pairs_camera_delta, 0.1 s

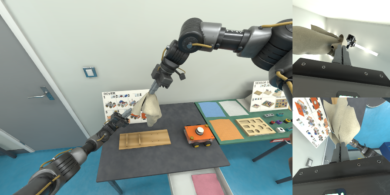R 29 -32 558, -43 67 60, 21 72 -66, 2. L -94 79 679, 73 -62 -27, -65 -53 -55, 2. Base. Head -5 42. Camera 1639, 0 -74 -67

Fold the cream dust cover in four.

R: position x=+0 y=+0 z=+0 grip=+3 | L: position x=-3 y=+3 z=+3 rotation rx=+0.0 ry=+0.0 rz=+0.0 grip=-2 | base forward=+0 left=+0 turn_left=+0.0
